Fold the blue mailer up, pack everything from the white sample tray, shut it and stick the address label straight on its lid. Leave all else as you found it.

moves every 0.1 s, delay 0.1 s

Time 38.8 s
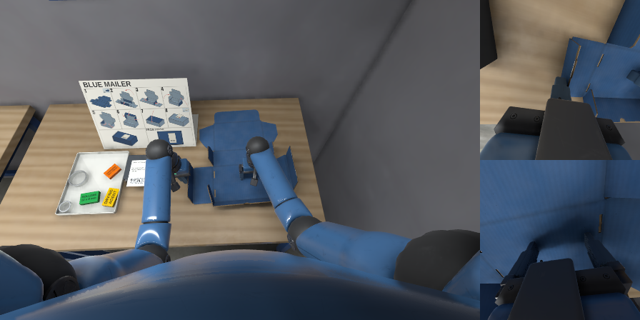C561 R515720353500600500600500507094e542649279 L448709343518598502598482508000e444653263 E498561

L499534503499500501500
L500530503
L503517503
L504503503
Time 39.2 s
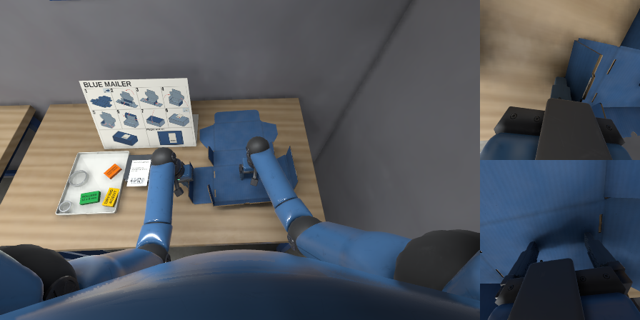C561 R515720353500600500600500507094e542649279 L448721343517598501598483508000e444653264 E498561

L505493503
L507484503
L510478504
L515476504
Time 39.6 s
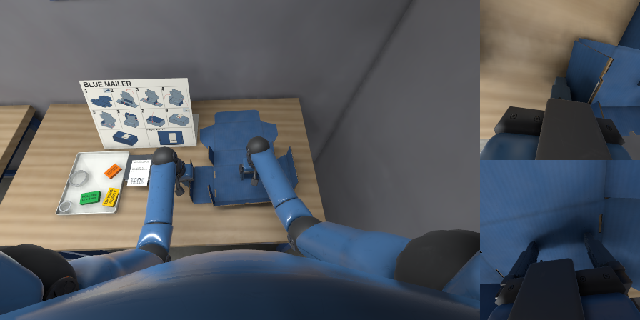C561 R516720353500600500600500507094e543649279 L450715343517599502598483508000e445653263 E498561

L520478505
L524481505
L528486505
L531492506
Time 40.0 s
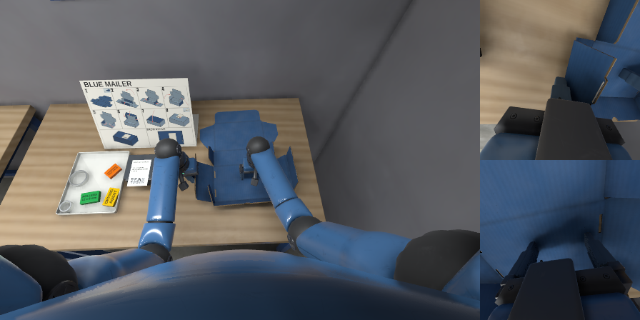C561 R516720353500600500600500507094e543649280 L457705344516599502598484508000e446653265 E498561

L532498506
L531502506
L529501506
L522503505
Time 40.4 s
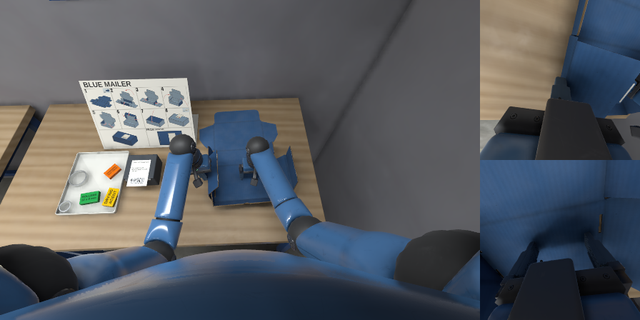C561 R515720353500600500600500507094e542649279 L470702344517599502598483508000e448652266 E498561

L511502504
hold
hold
hold
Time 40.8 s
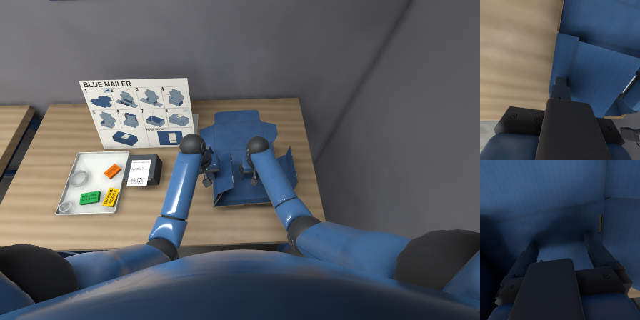C561 R515720353500600500600500507094e542649279 L474703345517599502598483508000e449652267 E498561

L487497503
L474495502
L469500501
L467504501500501500500
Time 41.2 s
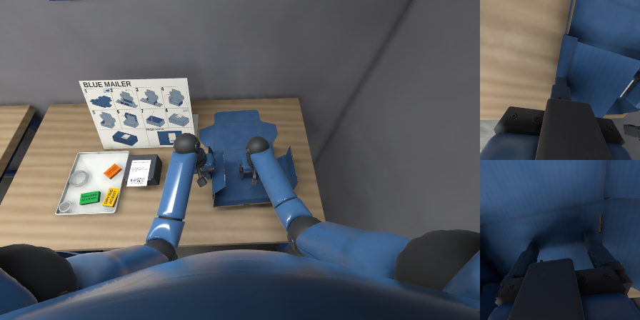C561 R515720353500600500600500507094e542649279 L467701345517598502598482508000e447652265 E498561

L463495503501503502500
L462483506502507504500
L474475512504516507500
L489471520507524510500
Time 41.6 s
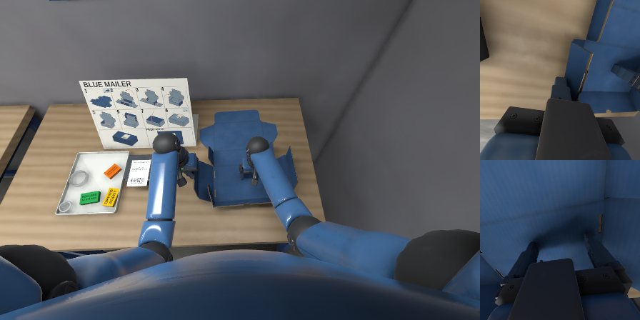C561 R515720353500600500600500507094e542649280 L452697345514599504599486498000e445652266 E498561

L498471524507527512500
L502475525507527511540
L506483526505528509540
L509490527503529507540
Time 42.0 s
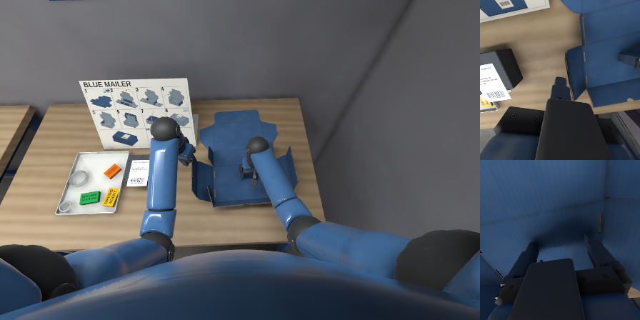C561 R515720353500600500600500507094e542649279 L451684354501599512591504458000e446650273 E498561

L512498527501530506540
L514503527500530505540
L516506527499530504540
L516509526499530503540
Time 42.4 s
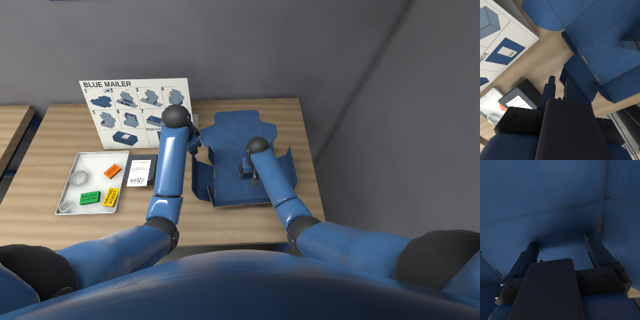C561 R515720353500600500600500507094e542649279 L457683365499599514562512422035e449647283 E498561

L516518524497530502540
L516528521494528502538
L514538516491523501500
L512546510489518500500
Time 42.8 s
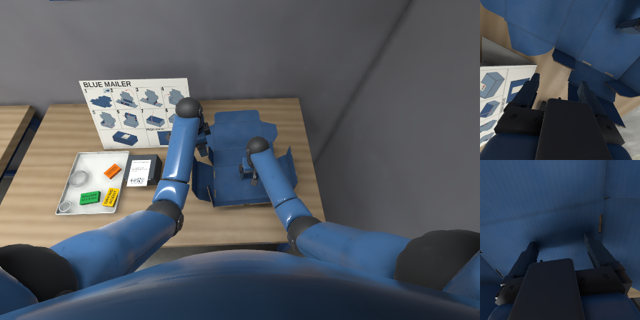C561 R515720353500600500600500507094e542649279 L464692373500600507522507403092e452642293 E498561

L508548505489511499500
L504546501489505499500
L501531495493501499500
L501511491
